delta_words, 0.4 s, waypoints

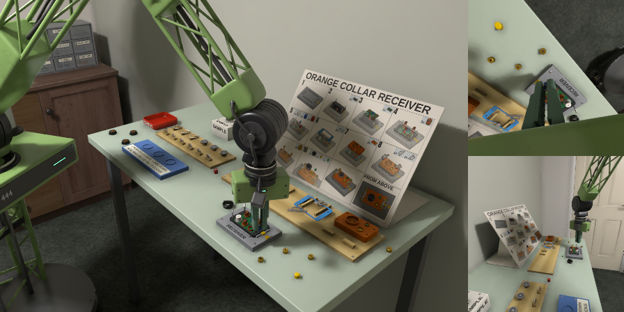R 48 545 708, 0 100 0, -99 0 -16, 7. Camera 1410, -1 46 89, 100 1 0

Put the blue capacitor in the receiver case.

R left 7 up 18 away 48 ccw 21 close 7
